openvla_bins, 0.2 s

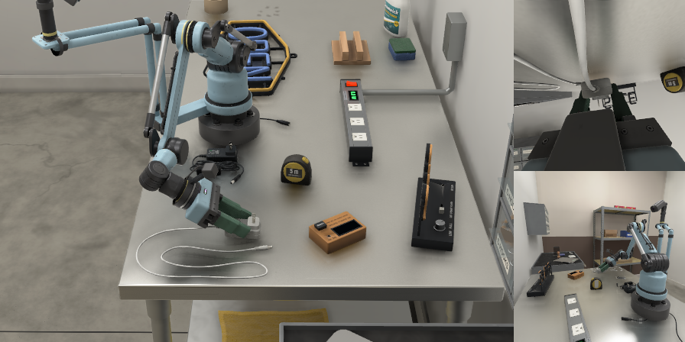R -29 110 1684, 84 47 28, 3 -56 83, 41. Camera 1053, -2 -84 -55

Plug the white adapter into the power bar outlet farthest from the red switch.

130 121 125 133 117 152 83
